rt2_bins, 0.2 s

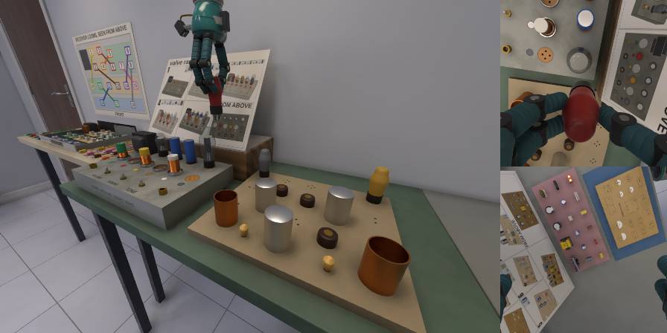R 297 -365 334, 0 1 -100, 0 100 1, 126, tips 0 -75 146, 12 74 147, -12 74 147. L 413 469 241, 1 -1 -100, 90 44 1, 24, tips 0 20 144, 12 -22 146, -12 -21 146. Base. Head 49 23. Camera 168 70 236, 61 69 -39, 75 -66 0

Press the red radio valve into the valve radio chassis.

0 128 128 128 128 128 128 0 128 128 128 128 128 128 128 128 128 100 161 128 128 129 94 236 128 128 128 128 128 128 128 128 128 128 128 128 128 128
